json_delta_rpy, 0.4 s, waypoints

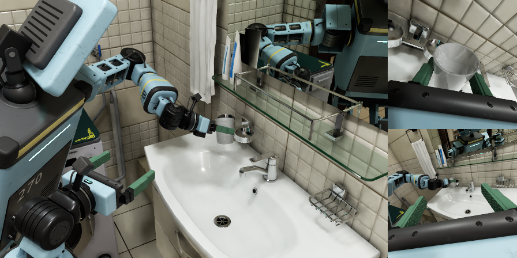R 398 -76 1183, 26 96 -7, 96 -26 -3, 110. L 497 488 968, 81 46 -37, 57 -76 31, 63. Camera 718 -657 1656, -25 82 -51, 96 28 0

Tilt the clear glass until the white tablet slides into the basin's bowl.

{"right": {"position": {"x": 0.1, "y": 0.1, "z": -0.1}}, "left": {"position": {"x": 0.5, "y": -72.8, "z": -70.0}, "rotation": {"roll": -27.2, "pitch": -6.4, "yaw": 1.8}, "grip": 0.51}}
